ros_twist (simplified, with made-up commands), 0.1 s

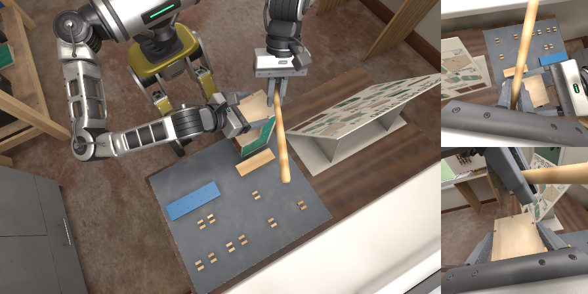R 458 66 253, 7 88 -47, 100 -8 0, 86. L 496 93 315, 36 -25 -90, -54 -84 2, 13. Base. Camera 686 -160 806, -32 15 -94, 56 83 -6

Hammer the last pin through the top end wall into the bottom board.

right_twist: {linear: {x: 0.000, y: 0.000, z: 0.000}, angular: {x: 0.00, y: 0.00, z: 0.00}}
right_gripper: {position: 0.079}
left_twist: {linear: {x: 0.000, y: 0.000, z: 0.000}, angular: {x: 0.00, y: 0.00, z: 0.00}}
left_gripper: {position: 0.003}
cmd_vel: {linear: {x: 0.000, y: 0.000}, angular: {z: 0.00}}
